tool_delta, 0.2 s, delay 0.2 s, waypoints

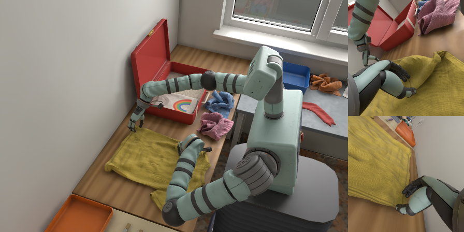R -129 1151 1193, 0 100 0, -70 0 -72, 28, tips 13 19 104, 18 60 105, 3 60 105. L 96 1146 1010, 0 100 0, 37 0 -93, 26, tips 13 -20 105, 18 -59 106, 4 -58 105. Base. Camera 1171, 3 67 75, 100 -4 0

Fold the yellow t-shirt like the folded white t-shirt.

R501498508500499501501t500500500i500500500m500499500 L500501507500500500501t500500500i500500500m500500500 B500500500
